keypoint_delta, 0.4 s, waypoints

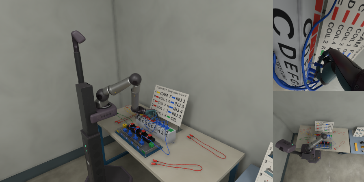R 164 772 1404, 65 45 -61, 68 0 73, 1, tips 17 35 106, 19 57 108, 7 45 62, -10 43 56, -22 42 50. Base. Camera 903, -1 32 95, 100 4 0

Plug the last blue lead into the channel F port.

R497513500507492501501492495t502509496i501491495m500500500r500500500l500500500 B500500500
